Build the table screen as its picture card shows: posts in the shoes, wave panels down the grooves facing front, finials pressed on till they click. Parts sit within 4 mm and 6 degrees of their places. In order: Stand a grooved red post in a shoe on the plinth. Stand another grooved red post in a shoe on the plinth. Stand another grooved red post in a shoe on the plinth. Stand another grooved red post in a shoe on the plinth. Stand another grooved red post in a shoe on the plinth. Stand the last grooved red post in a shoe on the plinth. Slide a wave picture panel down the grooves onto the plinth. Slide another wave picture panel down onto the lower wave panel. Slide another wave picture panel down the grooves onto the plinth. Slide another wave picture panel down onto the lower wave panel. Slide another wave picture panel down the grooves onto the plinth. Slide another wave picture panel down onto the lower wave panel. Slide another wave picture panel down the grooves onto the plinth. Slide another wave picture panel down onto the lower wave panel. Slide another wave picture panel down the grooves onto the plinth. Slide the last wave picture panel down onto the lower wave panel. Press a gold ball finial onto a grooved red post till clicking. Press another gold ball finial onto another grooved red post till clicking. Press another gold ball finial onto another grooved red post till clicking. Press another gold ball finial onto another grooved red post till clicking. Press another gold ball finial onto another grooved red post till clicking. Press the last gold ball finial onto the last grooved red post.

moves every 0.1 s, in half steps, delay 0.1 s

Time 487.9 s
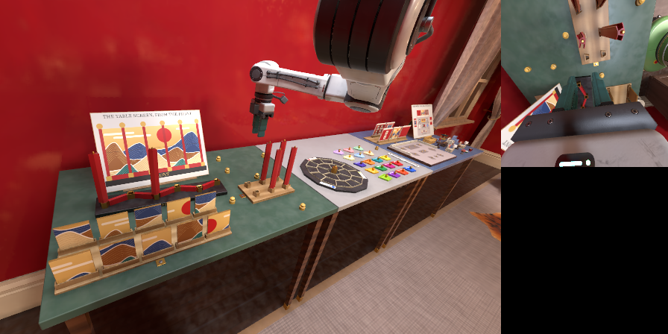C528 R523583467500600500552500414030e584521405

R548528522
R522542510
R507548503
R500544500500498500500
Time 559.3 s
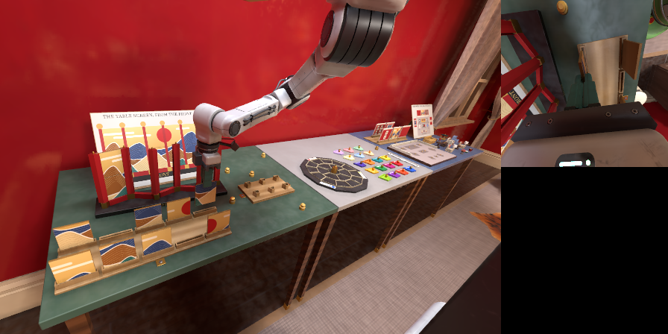C528 R476608411499600500553500415005e543533463

R490392502500502500500
R476396504498506500500
R457402507498510500500
R437414511498514502500e446456507
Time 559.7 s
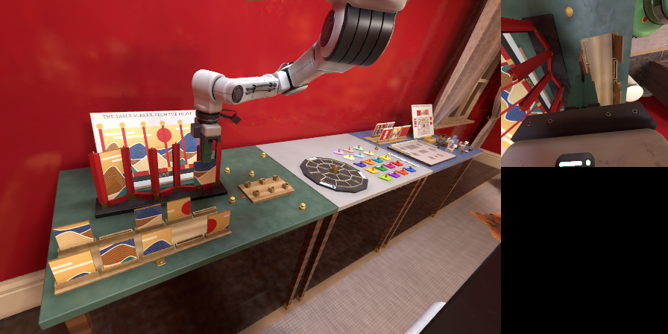C528 R472585412499600499550500413004e538524467

R421430513498518502500
R410444517499520504500
R402456519497522507500
R398464519497522507500
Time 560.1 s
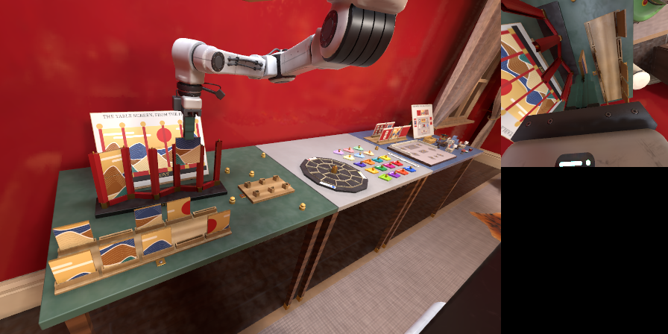C528 R455571415497600499538500408004e525517466

R396468520499522506500
R396468520499522506500e432474479
R398468521499522506500
R408478520501520506500
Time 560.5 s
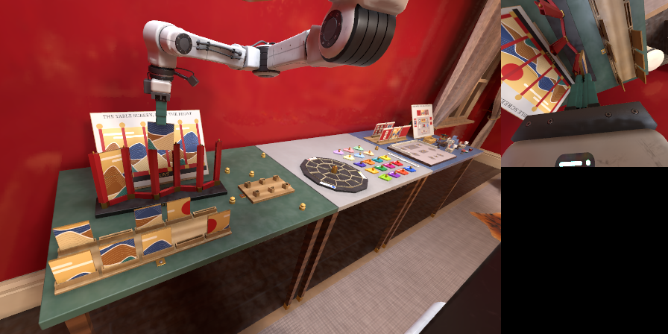C528 R433564419493600498523499403004e510512461

R425498515501516506500
R451518510501510504500
R479530506500506502500
R494526501
